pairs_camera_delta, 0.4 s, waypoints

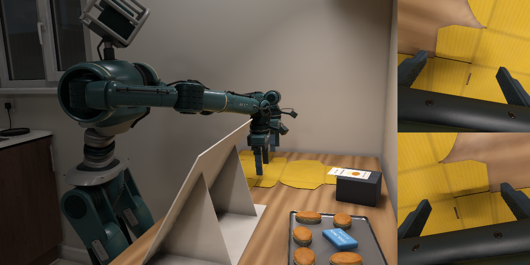R 226 118 1238, 11 97 22, -35 24 -91, 108. L 328 59 1510, 7 99 13, -35 14 -92, 108. Base. Camera 431, -4 -98 -20

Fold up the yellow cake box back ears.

R: position x=+2 y=+19 z=+5 rotation rx=+0.0 ry=+0.1 rz=-0.2 | L: position x=+3 y=+20 z=+5 rotation rx=+0.0 ry=+0.0 rz=-0.2 | base forward=+0 left=+0 turn_left=+0.0
